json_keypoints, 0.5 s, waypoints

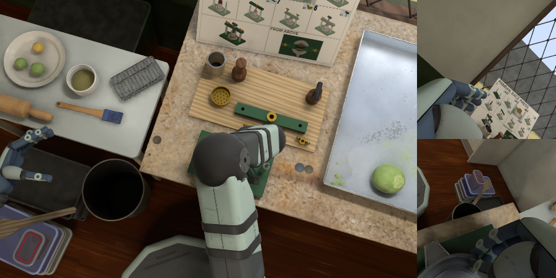R 394 -272 54, -7 -14 -99, 22 96 -15, 0, tips 14 35 104, 22 46 105, 5 48 106, -8 36 47. L 483 60 349, -13 -99 5, -98 14 12, 81, tips 13 10 103, 18 -89 104, 3 -89 105, -11 -90 102. Base. Camera 249 -194 1093, 21 -7 -98, -33 -95 0
{"right": {"points": [402.5, -255.7, 172.9, 391.3, -282.1, 55.9, 395.7, -262.8, 52.9], "thumb": [14.0, 34.7, 103.9], "index": [22.3, 45.8, 105.0], "middle": [5.4, 48.1, 105.5], "ring": [-8.4, 36.3, 46.8]}, "left": {"points": [499.1, 179.2, 343.1, 433.6, 67.4, 355.2, 532.4, 53.4, 342.8], "thumb": [12.6, 10.3, 103.3], "index": [17.8, -89.0, 104.3], "middle": [3.3, -89.5, 105.3], "ring": [-10.6, -90.1, 102.1]}, "base": [0.0, 0.0, 0.000]}

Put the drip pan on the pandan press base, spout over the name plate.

{"right": {"points": [425.8, -325.9, 221.8, 381.4, -336.7, 107.6, 420.8, -301.0, 101.5], "thumb": [12.8, 16.2, 104.0], "index": [20.1, 64.5, 104.7], "middle": [5.1, 66.5, 102.9], "ring": [-8.4, 34.5, 53.4]}, "left": {"points": [498.0, 178.9, 343.8, 432.5, 67.2, 355.7, 531.4, 53.1, 343.4]}, "base": [0.2, 0.2, 0.000]}
